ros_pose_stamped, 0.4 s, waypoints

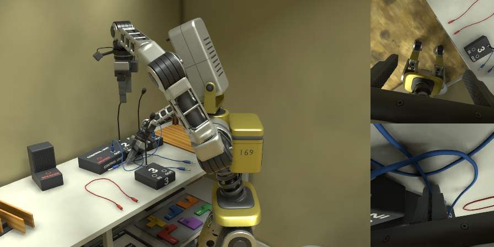R 438 -488 820, 49 30 -82, -53 85 0, 3. L 341 18 1321, 0 0 -100, 0 -100 0, 110. Base. Camera 121 1265 1688, 2 -93 -35, -100 -2 0
right_pose: {position: {x: 0.4384, y: -0.4876, z: 0.8197}, orientation: {x: -0.261, y: 0.917, z: 0.081, w: 0.290}}
right_gripper: {position: 0.0031}
left_pose: {position: {x: 0.3413, y: 0.0180, z: 1.3214}, orientation: {x: 1.000, y: 0.000, z: 0.000, w: 0.000}}
left_gripper: {position: 0.1100}
base: {forward: 0.0000, left: 0.0000, turn_left: 0.000}

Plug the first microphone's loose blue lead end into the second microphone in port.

right_pose: {position: {x: 0.3725, y: -0.5390, z: 0.8293}, orientation: {x: -0.226, y: 0.927, z: 0.072, w: 0.291}}
right_gripper: {position: 0.0000}
left_pose: {position: {x: 0.3410, y: 0.0180, z: 1.3215}, orientation: {x: 1.000, y: 0.000, z: 0.000, w: 0.000}}
